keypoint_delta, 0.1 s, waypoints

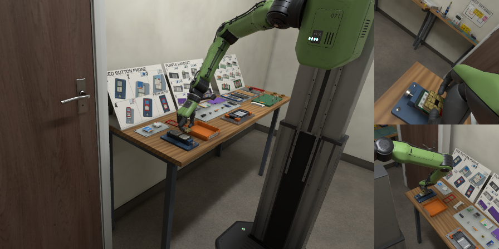R 43 515 1099, 0 100 0, -60 0 -80, 19, tips 17 23 107, 17 69 108, 6 45 63, -10 43 56. Base. Camera 584, 4 40 91, 100 -10 0

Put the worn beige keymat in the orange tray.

R540520570488500490512500510t500507497i501492497m500500500r500500500 B500500500
